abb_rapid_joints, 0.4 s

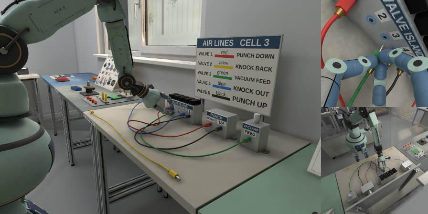R joints -15 45 114 39 -41 45, 582 64 53, 75 -21 -63, 10 -90 42, 7, tips 0 -4 143, 13 7 147, -6 14 148. Torso joints 274. Base. Camera -2 -705 349, 55 79 -28, 82 -57 0
MoveAbsJ [-15.0,44.6,114.4,39.1,-41.2,44.6], vmax, fine, tool0;
g_MoveTo 7.3;
Set_thumb [0.0,-3.9,143.2];
Set_index [13.5,7.4,146.6];
Set_middle [-6.2,14.3,148.1];
Set_torso [273.9];
Set_base [0.0,0.0,0.0];

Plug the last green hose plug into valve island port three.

MoveAbsJ [-14.6,44.5,111.2,43.1,-36.4,39.3], vmax, fine, tool0;
g_MoveTo 3.5;
Set_thumb [0.0,10.6,133.9];
Set_index [13.5,7.4,147.3];
Set_middle [2.3,-3.1,141.0];
Set_base [0.1,0.0,0.0];
